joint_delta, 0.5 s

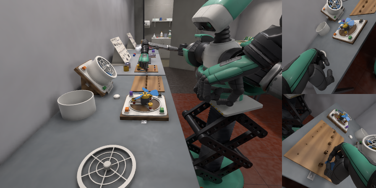R joints 142 105 -121 103 119 -92 -76, 369 -429 909, 0 1 -100, 17 99 1, 0, tips 17 35 106, 19 54 108, 6 44 64, -10 42 57, -22 41 52. L joints 130 116 -79 132 117 -89 -12, 306 358 1048, 0 0 -100, -81 58 0, 4, tips 17 -33 106, 18 -60 108, 7 -43 74, -10 -40 66, -21 -39 60. Torso joints 179. Camera 523 656 1237, -9 -90 -43, -99 11 -1

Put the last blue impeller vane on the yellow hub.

R470356491551593509427501t500503498i501496498m500500500r500500500l500500500 L500500500500500500500501t500500500i500500500m500500500r500500500l499500499
